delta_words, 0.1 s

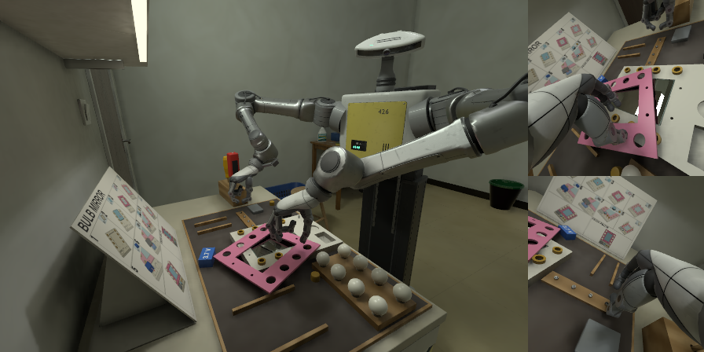R -108 363 848, -11 97 -22, -89 -20 -42, 2, tips 18 38 122, 19 64 124, 7 47 80, -11 44 71. L 57 343 561, -2 100 4, 97 3 -24, 46, tips 13 -20 134, 26 -82 135, 6 -82 135, -11 -43 71. Base. Camera 426, -1 29 96, 100 5 0

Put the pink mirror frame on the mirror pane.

R right 0 tipaway 0 close 1t500499500i500500500m500500500r500500500 L left 1 away 11 ccw 9 tipright 1 close 1t500500500i500500500m500500500r500500500 B500500500
